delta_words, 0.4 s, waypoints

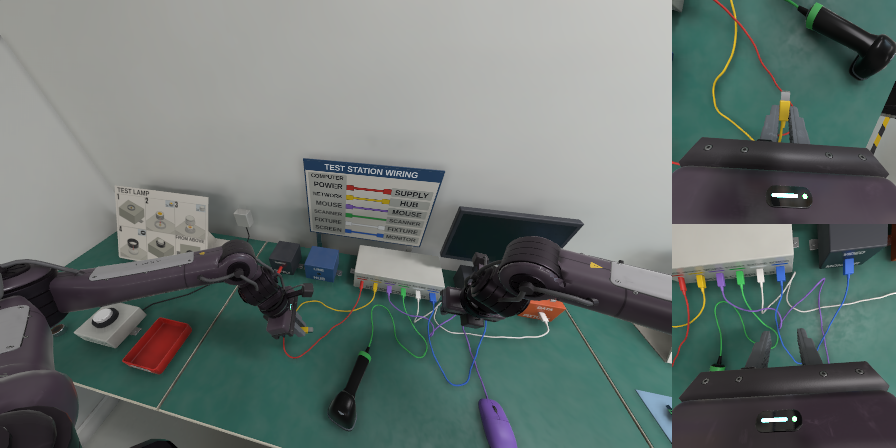R 297 529 297, 8 94 34, 98 0 -22, 36. L -96 604 291, 34 94 0, 2 -1 -100, 13. Base. Camera 709, 0 63 77, 100 0 0

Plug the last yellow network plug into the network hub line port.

R right 0 L right 6 down 5 away 58 ccw 24 close 13 B500500500
